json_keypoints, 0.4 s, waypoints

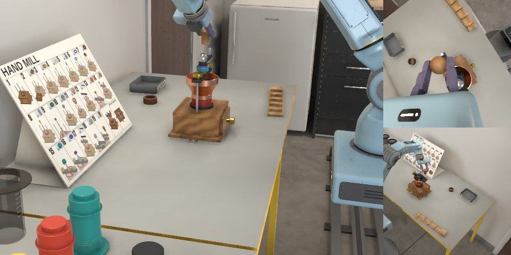R 555 -56 1034, -25 -67 -70, -94 34 1, 30. Base. Camera 230 1432 1312, 23 -91 -35, -97 -25 2
{"arm": {"points": [584.7, 24.9, 1117.9, 578.1, -64.2, 1034.1, 531.3, -47.3, 1034.5]}, "base": [0.0, 0.0, 0.000]}

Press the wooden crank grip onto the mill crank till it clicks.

{"arm": {"points": [580.4, 11.6, 1115.1, 559.9, -72.5, 1031.4, 541.1, -65.7, 1031.5]}, "base": [0.0, 0.1, 0.000]}
